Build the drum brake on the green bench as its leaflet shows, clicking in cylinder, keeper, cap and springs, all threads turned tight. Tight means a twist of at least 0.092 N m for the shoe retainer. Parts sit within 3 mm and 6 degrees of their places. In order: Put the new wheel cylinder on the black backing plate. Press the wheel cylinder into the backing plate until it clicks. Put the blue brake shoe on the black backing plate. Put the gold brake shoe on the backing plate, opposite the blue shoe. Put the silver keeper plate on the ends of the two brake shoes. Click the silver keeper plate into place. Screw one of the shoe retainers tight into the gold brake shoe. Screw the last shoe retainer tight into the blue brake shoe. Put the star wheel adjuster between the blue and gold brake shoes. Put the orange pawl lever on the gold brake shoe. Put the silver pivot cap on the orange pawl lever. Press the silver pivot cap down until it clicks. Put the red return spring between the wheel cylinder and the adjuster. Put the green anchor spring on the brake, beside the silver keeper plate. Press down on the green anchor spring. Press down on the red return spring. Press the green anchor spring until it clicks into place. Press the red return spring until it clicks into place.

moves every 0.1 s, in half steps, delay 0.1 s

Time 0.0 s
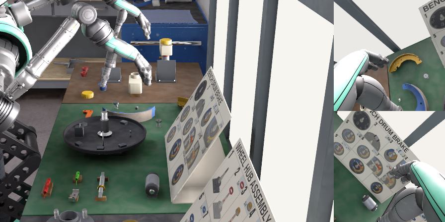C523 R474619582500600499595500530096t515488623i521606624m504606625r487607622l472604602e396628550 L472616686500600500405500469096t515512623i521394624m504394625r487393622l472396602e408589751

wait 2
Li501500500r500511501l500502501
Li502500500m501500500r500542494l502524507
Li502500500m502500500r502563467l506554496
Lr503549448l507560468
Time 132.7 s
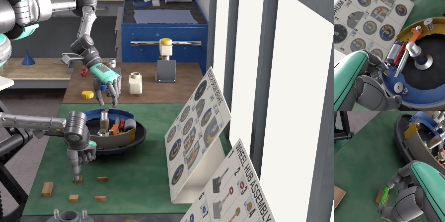C523 R438692585500600498494502600022t516521624i515571625m506544571r490540563l479539557e362634567 L452670664509599493420512559028t515483625i515423625m506456574r490460566l479461560e421603765

R496438521m500500497r500500497l500500498
R492424544m500500497r500500497l500500498
R487416572e493484485
R483424591m500500497r500501497l500501498e496486489
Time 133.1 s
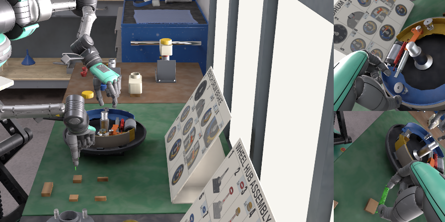C523 R437680590500600497494503600022t515521624i515571625m506544567r490540560l479540554e360632564 L452670664509599493420512559028t515483625i515423625m506456574r490460566l479461560e421603765

R479436602
R478450610
R477462614m500501498r500501499l500501499
R478482618
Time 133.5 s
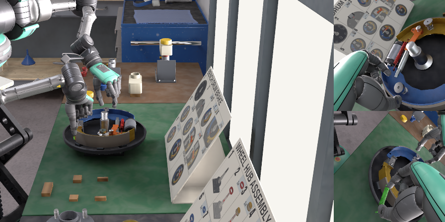C523 R434666611500600497494503600022t515521624i515571625m506544564r490541557l479541552e361630564 L452670664509599493420512559028t515483625i515423625m506456574r490460566l479461560e421603766

R477498616
R481522595r499501499
R486540568
R491546538
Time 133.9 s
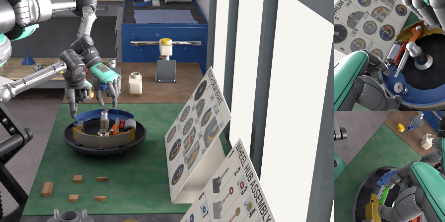C523 R430665635500600497494503600022t515521624i515571625m506545563r490542556l478542551e365633570 L452670665509599493420512559028t515483625i515423625m506456574r490460566l479461560e421603766

R495536517e495510505
R499522504
hold
hold
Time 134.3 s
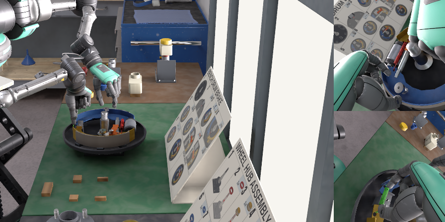C523 R428673640500600497494503600022t515521624i515571625m506545563r490542556l478542551e365636572 L452669664509599493420512559028t515483625i515423625m506456574r490460566l479461560e421603765

hold
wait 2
R502500500501502504500
R504504499500502508500
R504506499
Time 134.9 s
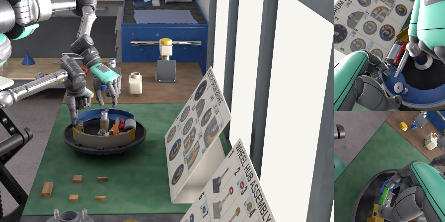C523 R429673640499600497495502600022t515521624i515571625m506545563r490542556l478542551e365636572 L452670664509599493420512559028t515483625i515423625m506456574r490460566l479461560e421603765

R502506500501500504500
R500506500
R498506500
R498506500
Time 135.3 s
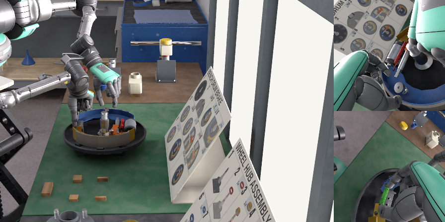C523 R429675640495600498495502600022t515521624i515571625m506545563r490542556l478542551e366636573 L452670664509599493420512559028t515483625i515423625m506456574r490460566l479461560e421603765

R500506500
R500506500t502510499r500501500
hold
R500502500
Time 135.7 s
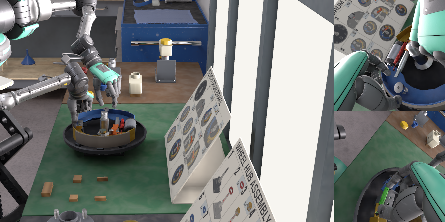C523 R429676640496600498495502600022t516521624i515571625m506545563r490542556l478542551e366637573 L452670664509599493420512559028t515483625i515423625m506456574r490460566l479461560e421603765

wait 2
Rt500508499i500493499
Rt500503500i500498500
Rt500499500i500501500
Rt500499500i500501500
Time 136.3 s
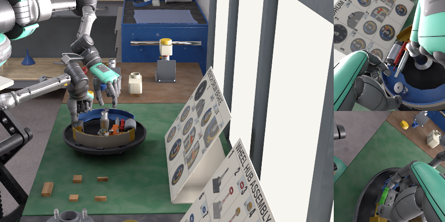C523 R429676640496600498495502600024t516520625i515572625m506545563r490543556l478542551e366637573 L452670664509599493420512559028t515483625i515423625m506456574r490460566l479461560e421603765

Rt500498500i500502500
Rt500498500i500503500
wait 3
R500492500i500502500
R500484500
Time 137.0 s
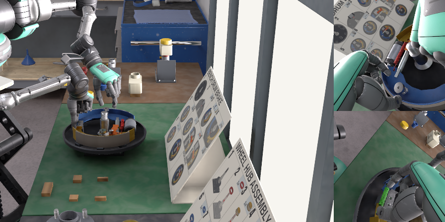C523 R429676640496600498495502600027t516517625i515574625m506545563r490543556l478542551e366637573 L452670664509599493420512559028t515483625i515423625m506456574r490460566l479461560e421603765

R500474500t500499500i500501500m500499503r500499502l500499501
R500472500m500499507r500498504l500499504
R500480500t499499500m500498507r500499503l500499503
Ri500501501m500500506r500499506l501499505
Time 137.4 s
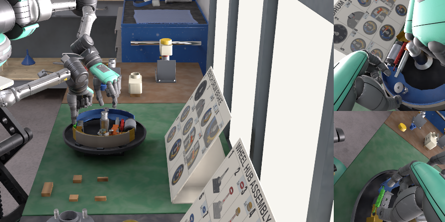C523 R429671640496600498495502600028t516517625i515576625m506543568r490541559l478540554e366635573 L452670664509599493420512559028t515483625i515423625m506456574r490460566l479461560e421603765

Rm500500505
Rr500499505l501499504
R500500500500502500500t500498500i500502500r500500502l500500502 L500502500
R503500504502512500500t500496500i500504500r500500502 L500510500
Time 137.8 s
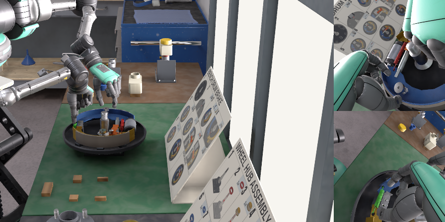C523 R429671640496600498495502600029t515516625i515577626m506543574r490540565l479539558e367635573 L452670664509599493420512559028t515483625i515423625m506456574r490460566l479461560e421603765

R505500505504522497500l500500501 L498518500
R507502507507536497500 L500522498
R512502508509548496500 L500522498
R512504510509556494500 L500530500
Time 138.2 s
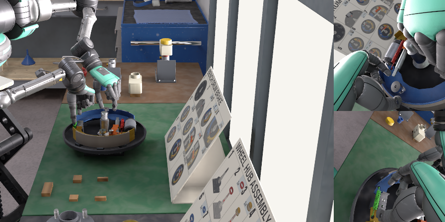C523 R430671641497600502515498599034t515513625i515581626m506543574r490540566l478539560e364637571 L452672664509599493421512560029t514483625i515423625m506456574r490460566l479461560e421604765

R514504510509560492500 L502538502t501500500
R516504511511560492500 L505540503
R516504511509558492500 Lt503501501
R503502495496482503500 L508502499500500500500t504501502
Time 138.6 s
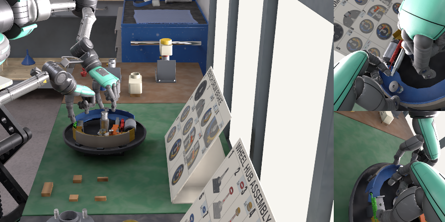C523 R433672644506599508555490583034t515513625i515581626m506543574r490540566l478539560e356641567 L451673664508599493421511560027t512482623i515423625m506456574r490460566l479461560e422604764

Lt505501502
Lt504502501
Lt501500500
Lt500499500
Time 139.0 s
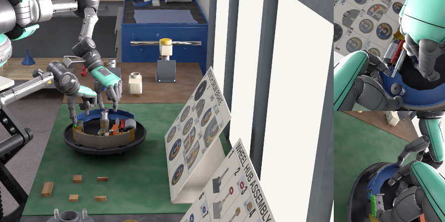C523 R433672643503600506544493589034t515513625i515581626m506543574r490540566l478539560e357639567 L453672663508600494421510560029t516484625i515423625m506456574r490460566l479461560e422603764

hold
R502502500500502502500 L500508502
R502504502502506500500 L501518504498498498500
R505506503502512498500 L499528504
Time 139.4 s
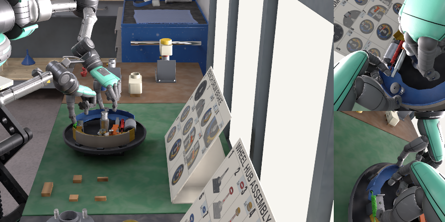C523 R433672643503600507545493589034t515513625i515581626m506543574r490540566l478539560e357639567 L452672663508599493421511560028t515483624i515423625m506456574r490460566l479461560e422604764

R507508505504520497500 L499538506499498496500
R509512506504526497500 L501542506
R513518506504532497500 L503542507
R515518505506532497500 Lt502504502
